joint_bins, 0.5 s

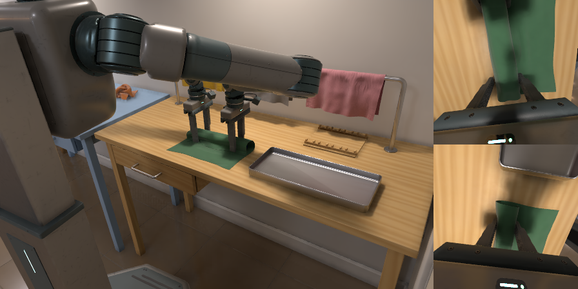R joints 66 47 -91 108 68 -77 -19, 535 -254 816, -1 0 -100, -99 13 1, 47. L joints 76 4 -105 84 -103 73 -14, 558 -78 816, 0 0 -100, -99 13 0, 70. Torso joints 779. Base. Camera -428 -751 1419, 75 46 -48, 48 -87 -8

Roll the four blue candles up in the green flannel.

128 128 128 128 128 128 128 83 128 128 128 128 128 128 128 139 128 128 128 128
